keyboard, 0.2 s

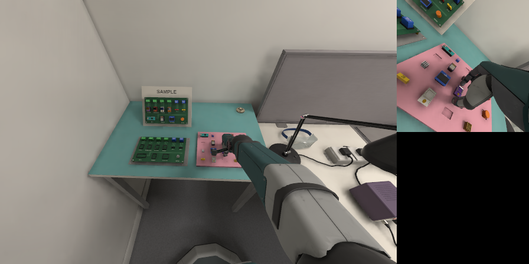R 128 579 379, -2 100 2, 3 -2 100, 21, tips 15 22 124, 15 72 126, 7 43 74. Base. Head 83 49. Camera 605, 0 76 65, 100 0 0

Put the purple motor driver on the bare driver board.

> x2 thumb 0 3 0 index 0 -4 0
